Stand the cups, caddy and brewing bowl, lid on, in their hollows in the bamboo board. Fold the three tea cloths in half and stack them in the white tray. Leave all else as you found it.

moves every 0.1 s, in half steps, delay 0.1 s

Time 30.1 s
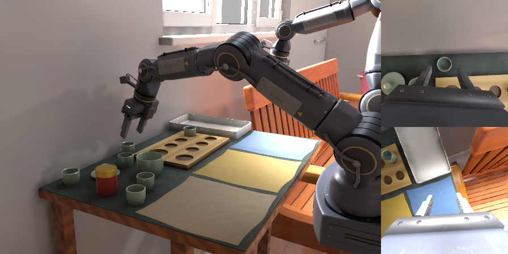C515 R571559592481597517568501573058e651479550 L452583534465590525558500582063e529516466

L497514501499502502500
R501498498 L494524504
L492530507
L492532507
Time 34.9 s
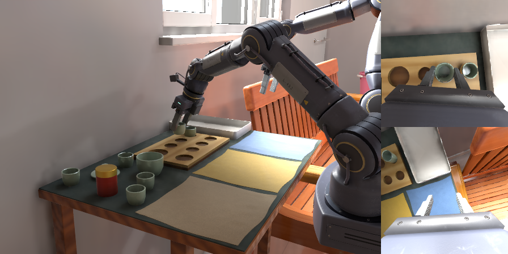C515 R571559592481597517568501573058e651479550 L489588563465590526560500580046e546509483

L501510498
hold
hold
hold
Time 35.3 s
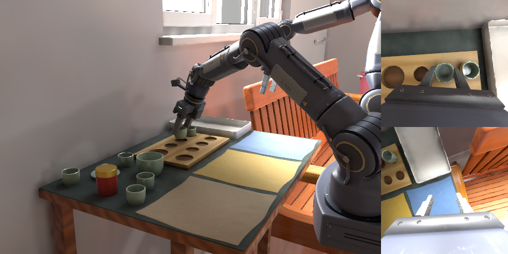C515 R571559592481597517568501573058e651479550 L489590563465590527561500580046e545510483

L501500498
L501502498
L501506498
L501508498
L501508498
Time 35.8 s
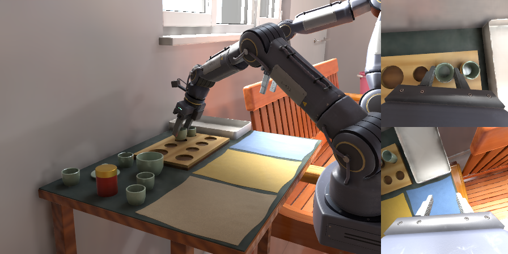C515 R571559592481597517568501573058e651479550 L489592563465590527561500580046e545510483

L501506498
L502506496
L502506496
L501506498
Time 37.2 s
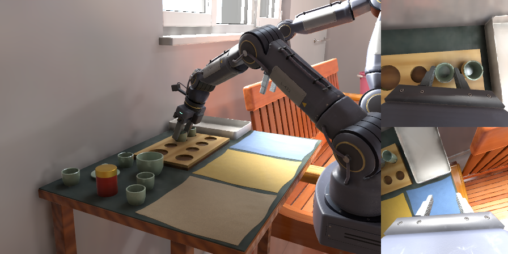C515 R571559592481597517568501573058e651479550 L490594563465590526560500580046e545511484

L501498498500500500510
L501498498500500500509
hold
hold
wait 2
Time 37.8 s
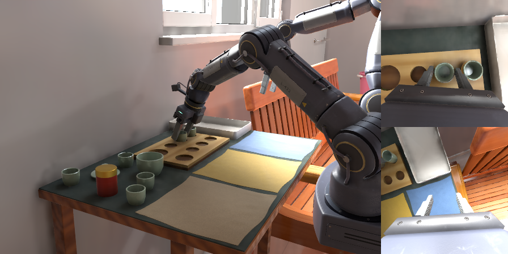C515 R571559592481597517568501573058e651479550 L490594563465590526560500580055e545511484

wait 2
L503492495
L506482492
L512466490
L513454487
L508448475
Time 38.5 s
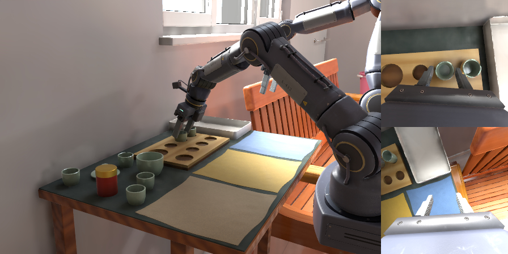C515 R571559592481597517568501573058e651479550 L491589562465590527560500580055e546507481

L498450461
L474470442500498500500
L452492426498496499503
L439502417499494497500
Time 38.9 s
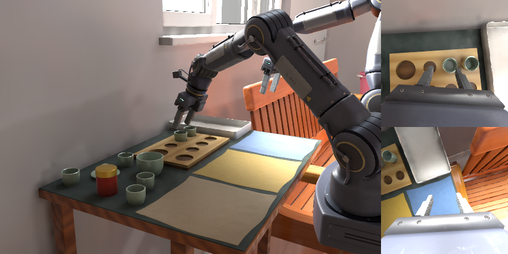C515 R571559592481597517568501573058e651479550 L488582553465590526560500580055e545501473

L437502416499494497504
L439502417
L441504418500496500505
L438504415500494500500
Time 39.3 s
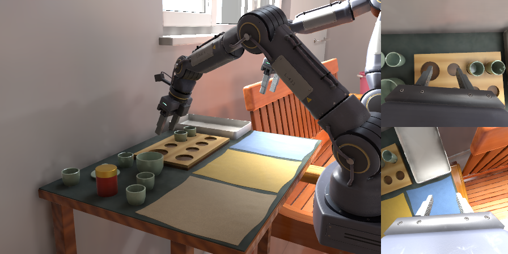C515 R571559592481597517568501573058e651479550 L475583536465591524557500582060e539500463

L441504418498494499500
L440502420498496499500
L444502425499496497500
L452502435
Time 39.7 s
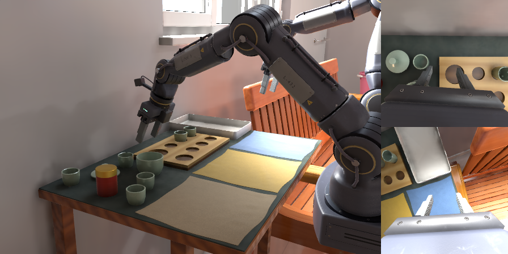C515 R571559591481597517568501573058e651479550 L462584519465591522554500584060e534502454

L461502444500496500500
L474500462
L485498477
L494498490
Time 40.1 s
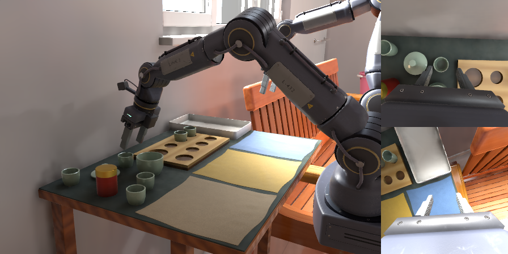C515 R571559591481597517568501573058e651479550 L455584509465591522553500585060e532503450

hold
hold
hold
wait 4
L500504500
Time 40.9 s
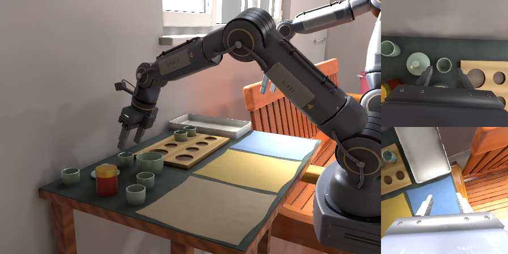C515 R571559591481597517568501573058e651479550 L454584508465591522552500585060e532503449

L499512502
L496522503498498499500
L494530504
L494530504
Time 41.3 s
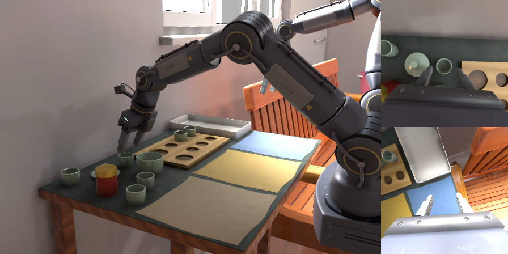C515 R571559591481597517568501573058e651479550 L453589509465592521552500586060e530506451

L492526503
L491524504
L491524504
L494520504
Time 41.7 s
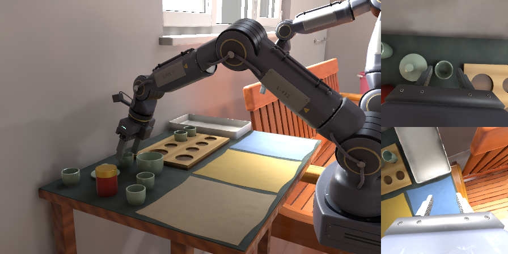C515 R571559591481597517568501573058e651479550 L451595510465592521552500586060e528509453

L495512502
hold
L501500498
hold
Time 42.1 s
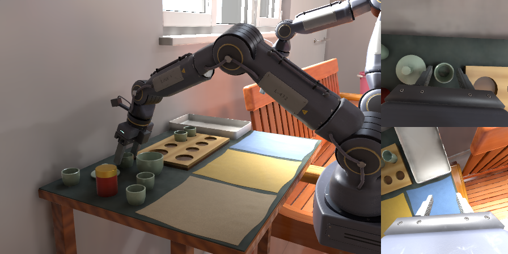C515 R571559591481597517568501573058e651479550 L450597511465592521552500586060e527511454

hold
L501498498500500500495
hold
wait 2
L502498501500500500495
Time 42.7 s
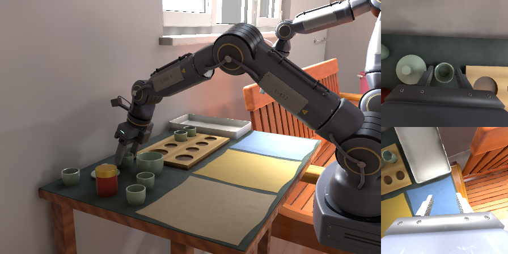C515 R571559591481597517568501573058e651479550 L450596511465592521552500586055e527511454

hold
L503498499500500500495
hold
L501500498500500500495
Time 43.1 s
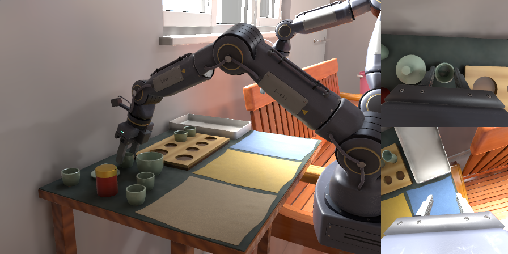C515 R571559591481597517568501573058e651479550 L450596511465592520552500586046e527511454

hold
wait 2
L501492498
L501482498
L503464499502500501500
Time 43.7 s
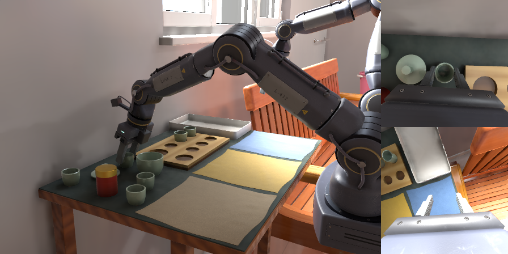C515 R571559591481597517568501573058e651479550 L450596511466592520552500586045e527510454

L504452500
L512448508
L520450519
L534464540500502500500
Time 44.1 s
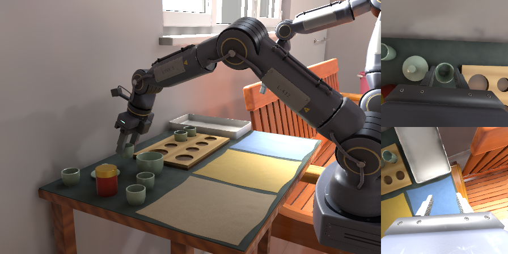C515 R571559591481597517568501573058e651479550 L452587512465591521552500586045e530506453

L546480555
L555492564500504500500
L557494565
L555494564502502501500
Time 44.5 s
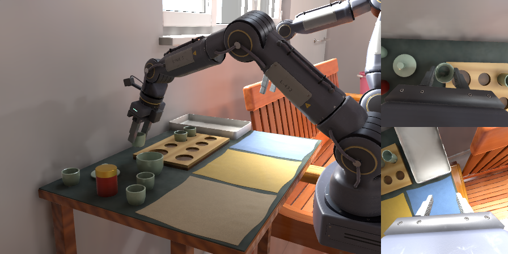C515 R571559592481597517568501573058e651479550 L461583523466591522553500585045e535503459

L558496567502502501500
L555496564500504500500e516502535
L556496567e516504535
L552502560500502500500
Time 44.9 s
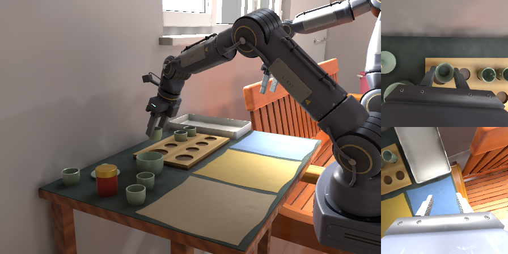C515 R571559592481597517568501573058e651479550 L473582537466591523555500583045e539503467

L548510556
L533522537500502500500
L518530518
L506530505
